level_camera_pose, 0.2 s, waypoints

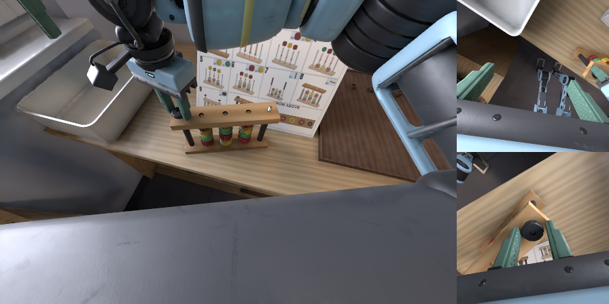R -117 271 247, 0 100 -1, -87 0 49, 38. L -328 118 264, 1 100 -9, 100 0 10, 110. Base. Head -6 63. Camera 1203, 0 89 46, 100 0 0
R471568312500600499413500549038 L418529316501600491600500510110 B500500500 E500500

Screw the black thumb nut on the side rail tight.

R471568312500600500400500502038
